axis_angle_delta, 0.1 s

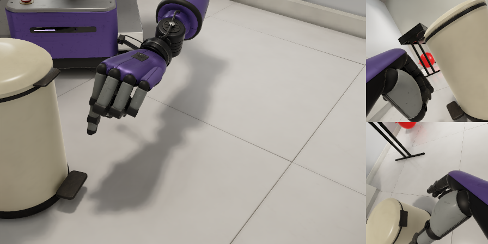R 761 -345 399, 31 83 -47, 74 -52 -42, 168, tips 26 -19 216, 37 182 218, 7 183 219, -22 184 213, -49 181 180. L 901 110 191, 47 -46 -75, -68 36 -64, 0, tips 36 -77 140, 30 -84 218, 11 -77 130, -17 -70 116, -39 -68 105. Camera 1714 159 803, -79 17 -59, 17 98 5

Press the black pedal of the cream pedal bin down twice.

right position: -0.2 0.0 -2.3; rotation: 0.10 1.00 0.01 0.6; thumb: 0.0 0.0 0.0; middle: 0.0 0.0 0.0
left position: -0.3 0.1 -2.4; thumb: 0.1 0.0 0.0; index: 0.0 0.0 0.0; middle: 0.0 0.0 0.0; ring: 0.0 0.0 0.0; little: 0.0 0.0 0.0
